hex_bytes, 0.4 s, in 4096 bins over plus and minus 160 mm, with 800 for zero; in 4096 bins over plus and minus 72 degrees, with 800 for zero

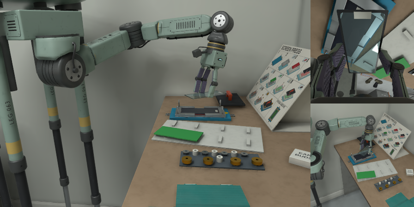R 175 233 901, -24 97 -9, 35 -1 -94, 66. Base. Camera 339, -1 29 96, 100 4 0

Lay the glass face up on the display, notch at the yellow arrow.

82F68799A8AD7FEA9A7F7800800800
